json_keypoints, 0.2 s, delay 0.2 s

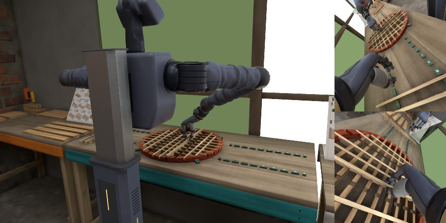R 420 -33 818, -5 0 -100, 3 100 0, 8, tips 15 33 125, 25 54 127, 6 57 125, -10 40 63, -21 38 55. L 427 449 884, 0 0 -100, 0 100 0, 22, tips 15 -28 124, 24 -65 126, 6 -65 125, -9 -40 66, -22 -39 59. Base. Camera -693 -573 1269, 83 50 -23, 50 -86 -4
{"right": {"points": [425.7, -33.8, 937.9, 419.9, -47.4, 818.0, 420.6, -19.6, 818.1], "thumb": [14.9, 32.9, 125.2], "index": [24.6, 54.3, 126.9], "middle": [5.9, 57.1, 125.0], "ring": [-9.5, 39.6, 62.5], "little": [-21.4, 38.0, 54.8]}, "left": {"points": [427.0, 449.0, 1004.4, 427.3, 469.6, 884.3, 427.3, 427.6, 884.4], "thumb": [15.3, -28.5, 124.4], "index": [23.6, -65.4, 125.5], "middle": [6.0, -65.4, 125.4], "ring": [-9.5, -40.5, 66.4], "little": [-21.6, -39.3, 59.3]}, "base": [0.0, 0.0, 0.000]}

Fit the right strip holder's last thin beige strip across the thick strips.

{"right": {"points": [420.1, -44.5, 947.2, 419.7, -66.5, 827.2, 419.5, -22.0, 827.2], "thumb": [14.9, 27.5, 124.4], "index": [24.1, 68.9, 125.6], "middle": [6.0, 65.1, 125.0], "ring": [-9.5, 39.6, 64.5], "little": [-21.4, 38.0, 56.8]}, "left": {"points": [400.1, 507.1, 954.7, 400.3, 527.5, 834.7, 400.3, 486.0, 834.8], "thumb": [15.0, -28.3, 124.5], "index": [23.6, -65.8, 125.5], "ring": [-9.4, -40.5, 66.5], "little": [-21.5, -39.4, 59.4]}}
